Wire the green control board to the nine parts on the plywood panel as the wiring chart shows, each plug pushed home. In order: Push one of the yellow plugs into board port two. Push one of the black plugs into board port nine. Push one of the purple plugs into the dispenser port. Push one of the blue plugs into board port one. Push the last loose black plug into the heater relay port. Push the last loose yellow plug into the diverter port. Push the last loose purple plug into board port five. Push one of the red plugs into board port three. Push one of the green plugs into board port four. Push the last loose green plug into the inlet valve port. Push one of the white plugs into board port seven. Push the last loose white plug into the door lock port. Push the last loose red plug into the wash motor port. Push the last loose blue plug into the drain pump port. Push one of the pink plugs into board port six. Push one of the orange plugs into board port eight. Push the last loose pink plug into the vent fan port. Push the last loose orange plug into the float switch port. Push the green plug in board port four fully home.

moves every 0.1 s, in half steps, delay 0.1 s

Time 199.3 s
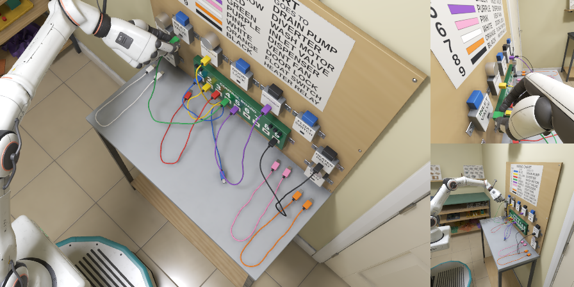C567 R461770447548572551568506427000t520563675i522598677m509564589r486561579l469559572e379714337

Rt501505498i501493499
hold
hold
Rt501506498
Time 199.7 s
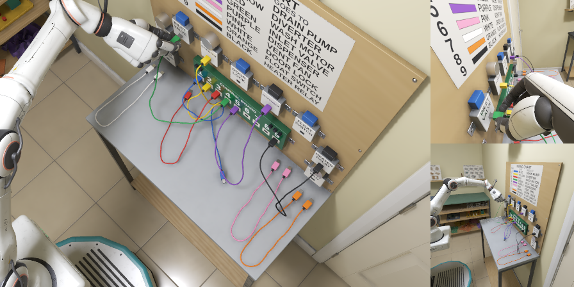C567 R462770447548571551568506427000t520563675i523598678m509564589r486561579l469559572e379714337

hold
hold
R506496507502506501500
R510498512501510503500
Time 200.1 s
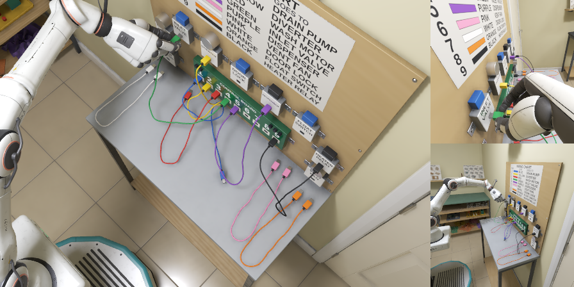C567 R462769448549571551567507426000t520563675i523597678m509564589r486561579l469559572e379715338

R507502509t502508498i501492499
R503500503502502501500t502510497i501490498
R501496498502502501500t502509497i500491498
R501498498502504501500t502509497i501491497
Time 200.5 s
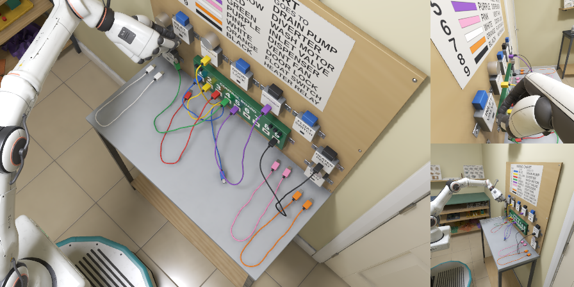C567 R463770450549572549565508424000t522571673i523589676m509564589r486561579l469559572e380718341

R502500501502504501500t500489504i498503502m500498516r500496515l501496513
hold
Ri498502502
Ri500497500l501500503
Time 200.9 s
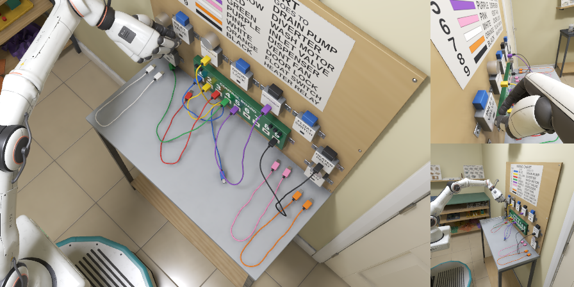C567 R463770450550572549563509423000t522563676i522592678m509562604r486557593l469555583e381720342

Ri500495500
Ri501495500
Rt500499500i500495500
Ri500495500
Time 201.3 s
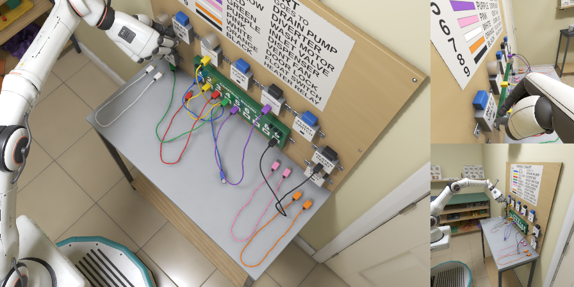C567 R463770450550572549563509423000t522560676i522587678m509562605r486557594l470555585e381720342

Ri500495500
R500500496t500495500
R492504480499498502500t500486500i500503500
R481510459499494502500t500482500i499510500
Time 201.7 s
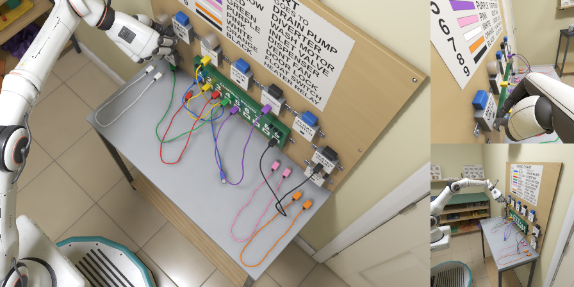C567 R463771449549572549563509423000t522555676i523582678m509562605r486557594l470555585e380718341

R472518436500490504500
R467528424498486506500
R467542424498486506500
R465562427497486507500
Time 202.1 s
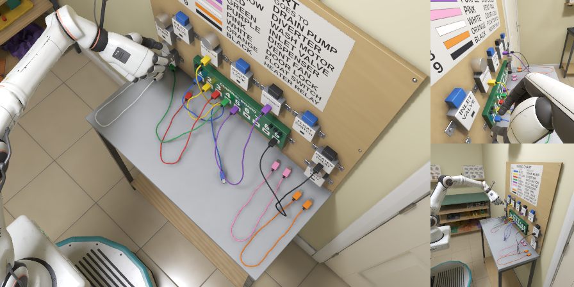C567 R455777435543573554571511430014t521541676i522591678m509562605r486557594l470555585e376703325

R469574433495486507500
R474578439495488507500
R475582442495488507500
R475584442496486505500
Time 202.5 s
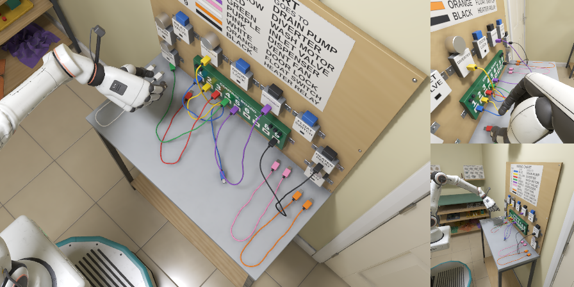C567 R449795422534576556577512437015t522541676i522592678m509562605r486557594l470555585e374698316

R477582447498488506500
R483578455498492506500
R490578464497494503500
R494582470497494503500
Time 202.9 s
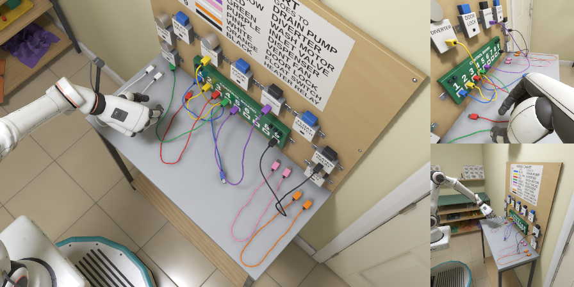C567 R445813413527577557581513443015t522541676i522592678m509562605r486557594l470555585e375698315

R496574477m499500500
R496558482499498502500
R497536486i501501500
R499516491
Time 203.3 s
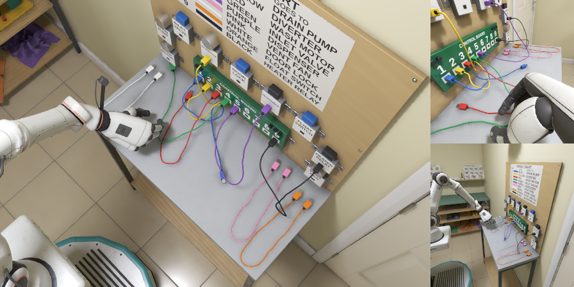C567 R444826409525578557582514445015t521541676i522592678m508562606r486557594l470555585e376700319

hold
hold
R499508497500498500500
R501520498
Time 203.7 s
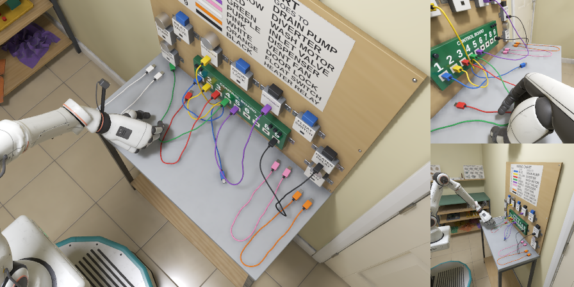C567 R444827409525578557583514445015t521541676i523592678m508562606r486557594l470555585e377700320

R501526498m499499500
R501524498
R499524497
R500522496m499500500
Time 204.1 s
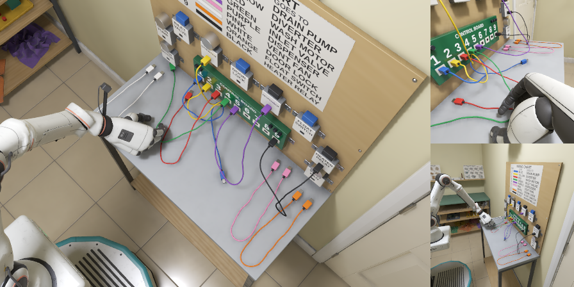C567 R444834409525578557583514446015t521541676i523592678m507562606r486557594l470555585e378703323

R499512497i501500500
Rm499500500
Rm499500499
Ri501501500m499500499
R500498496m499500499
R490498486i501501500m499499500
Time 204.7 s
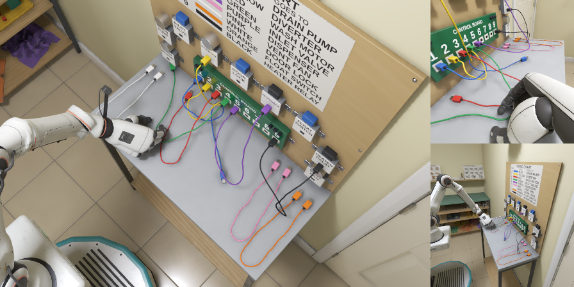C567 R444836409525578558583514446015t521541676i525591678m506562606r486557594l470555585e378704325

R479498477m499499500
R472498472m499500500
R472498472i501501500m499500500
R471498474m499500500
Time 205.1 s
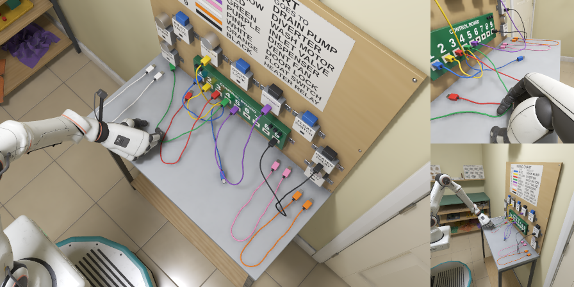C567 R440836405525578558583514446014t521541676i526592678m505562606r486557594l470555585e377702323

R469500476i500501500
R467498475i498500500m501500500
R467498475
R466500477i497500500
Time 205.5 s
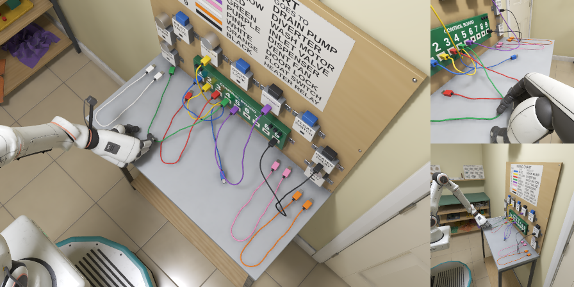C567 R432836399525578558583514446015t521541676i526592678m505562606r486557594l470555585e373700319

R470500478i497500500m501500500
R481500487i496498499
Ri496496499m501500500
R497504497
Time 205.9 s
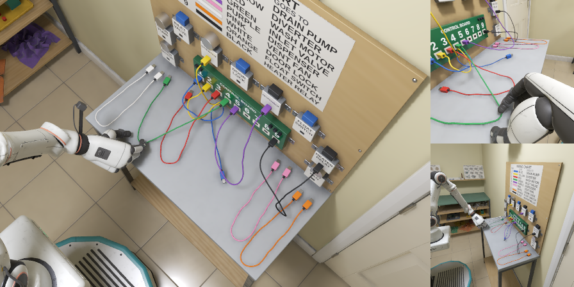C567 R427835396525578558583513446017t521541676i524596679m507562606r486557594l470555585e371699318

Ri497494499
Ri496493498m501500500
R497502497i496492498
R502492501i496492498
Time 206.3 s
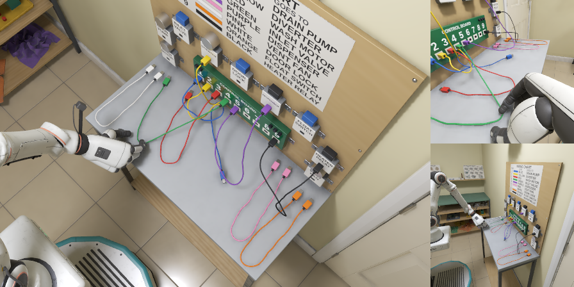C567 R428835396526577558583513446016t521541676i521595679m508561605r486557594l470555585e371699318

R505478508i498491498
R512458524i498497499
R518450537500500500500i499502500
R526462550502494494500
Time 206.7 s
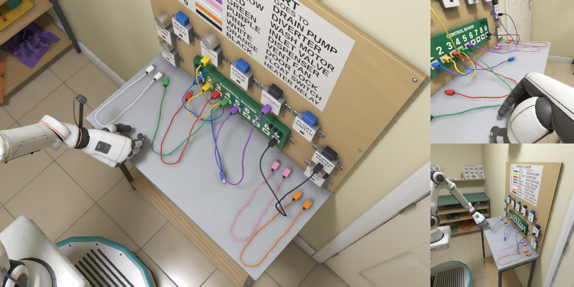C567 R429829400525578558583514446013t521541676i522589677m508561605r486557594l470555585e371697315

R535480562506486489500i500503500
R537494567507484488500
R537500567507484486500i501502500m499500500
R537504567509484488500
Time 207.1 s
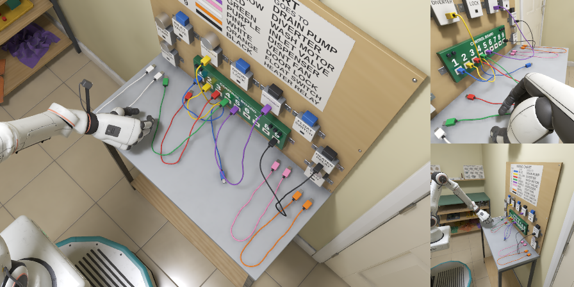C567 R436825414525574562589509454014t521541676i522591677m508562606r486557594l470555585e373700319

R536506565507486492500
R533508561504490495500
R533510561503490497500m499500499
R533512561503490499500i501500500
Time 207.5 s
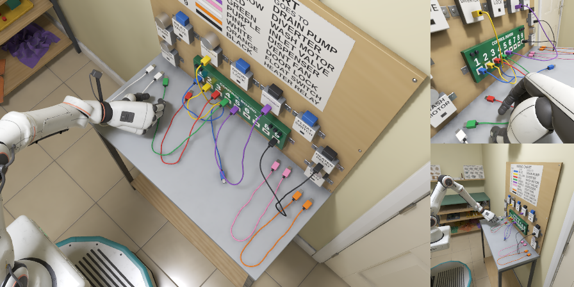C567 R444827430522571567593505463015t521541676i523592678m508562606r486557594l470555585e378706328

R532512559503492499500
R525510552503494499500
R521508542500494500500i501501500m499500500
R513504522
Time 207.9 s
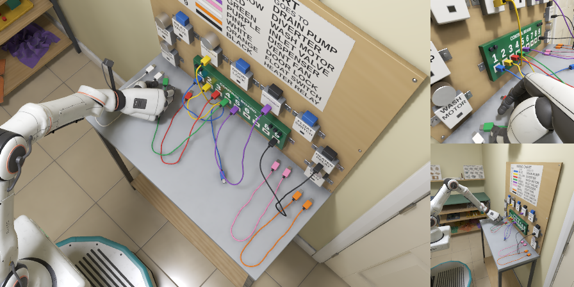C567 R450830443519571568595505469015t522541676i524591678m507562605r486557594l470555585e382713335

Ri501501501
hold
R499498497
hold
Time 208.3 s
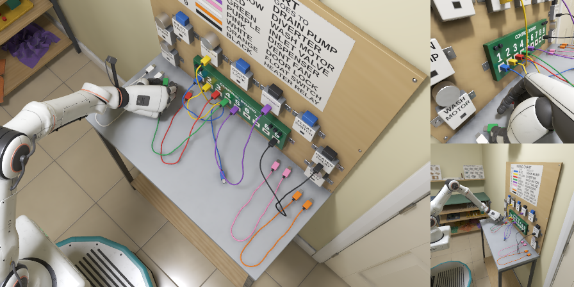C567 R451830445518571568595505470015t522541676i526592679m506562605r486557594l470555585e383715337

Rm499500500
R500500500502494501500
R502504505502484501500
R505508508503478503500i501500500
R505510510502474505500
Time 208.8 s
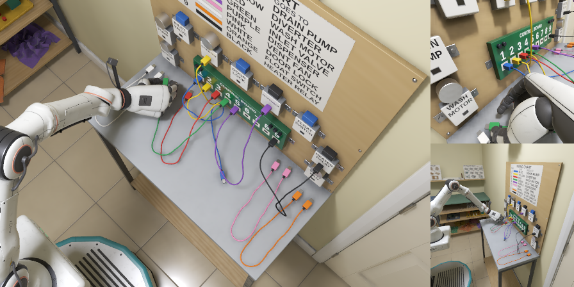C567 R451831446512570570597506478015t522541676i526592678m505562605r486557594l470555585e385715337

R504510508502476505500m499500500
R503512503501484503500
R500514500502492501500
R501514498
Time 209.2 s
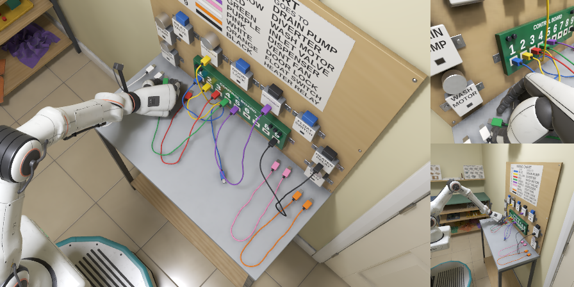C567 R451835448500570571599508492015t522541676i527592679m505562605r486557594l470555585e389716336

R501512498
Rm499500500
Ri501500500
hold
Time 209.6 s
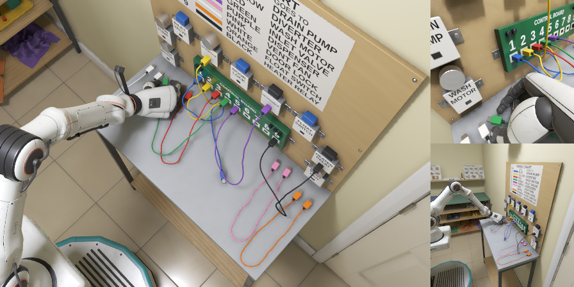C567 R451837448500570572599508492015t522541676i528592679m504562605r486557594l470555585e390717337

Rm499499500
Rt500504500i499498499
R501500496
Rt500504500m499500500
Rt500503500i500501500
Rt499504500m498500500
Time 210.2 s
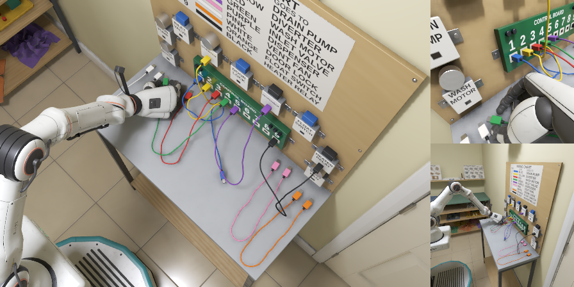C567 R451837448500570572599508492009t522545676i528590678m503562606r486557594l470555585e390717337

Ri501501500
Rt499504500i500506500m498500500
Rt499504500i500506500
Rt499504500i500507501
Rt499505500i500506501
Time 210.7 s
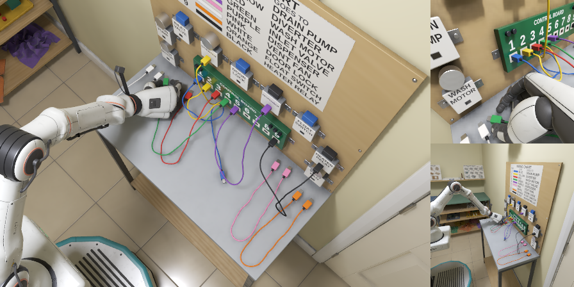C567 R451837448500570572599508492008t523549677i530595678m502561605r486557594l470555585e390717337

Rt498505500i499506500
Rt498505500
Rt498505499i499504499
Rt498506499i499505500
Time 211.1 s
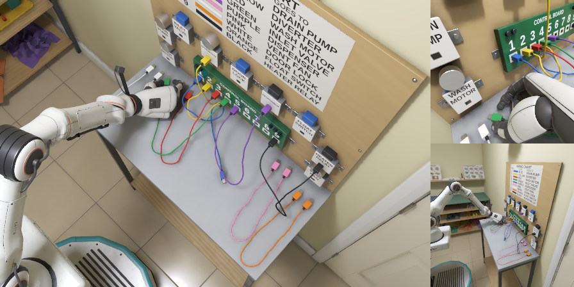C567 R451837448499570572599508493008t523552677i530602678m502562605r486557594l470555585e390717337

Rt498506499i499505500
Ri499505500
Rt498500499
Rt499503498i500497499m500500499r500500498l500500499
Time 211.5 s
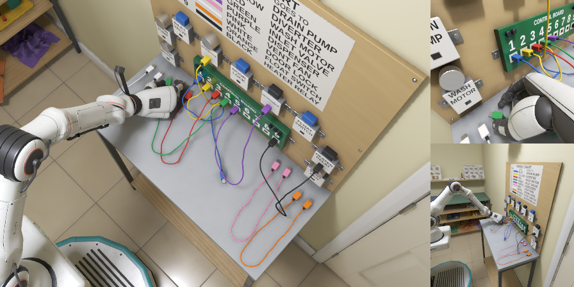C567 R451837448499570572599508493006t523558677i529608678m501562605r486557594l470555585e390717337

Rt499508497i500491499m500500496r500500496l501500496
Rt500513495i501486498m500499495r500500496
R501498498m500499495r500500496l501501496
Ri499493499m500499495r500500496l501501496
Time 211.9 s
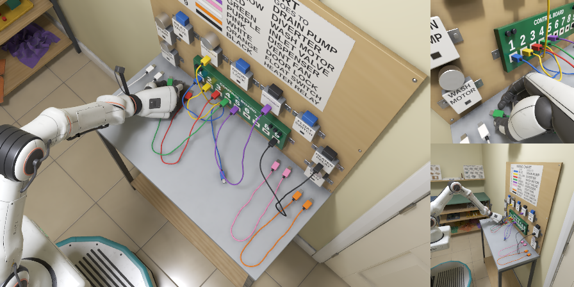C567 R451837448500570572599508492000t523565673i530601677m502561601r486557590l470555581e390717337

Rt499500500i497499500m502499495r500501496
Rt499496502i495503501m503500495r500501496l501501497
Rm503500495r500501496l500501497
Rt500498501i497501500m503500496r500501496l500501497
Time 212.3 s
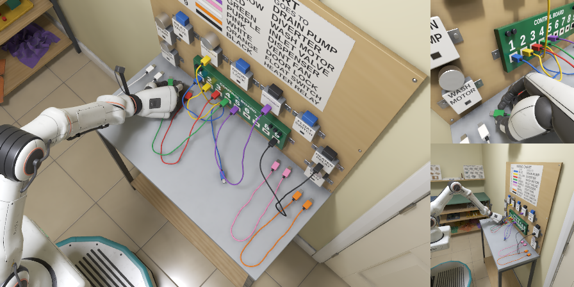C567 R452837448500570572599508492000t522565674i527602677m504560596r486558586l470557577e390717337

Rt501502500i498498500m502501497r500501496l500501497
Rt501505499i498496500m502501497r500501497
Rt501506498i499494499m501502498r500502498l500501498
Rt501507497i499492498m501502498r500502498l500501499
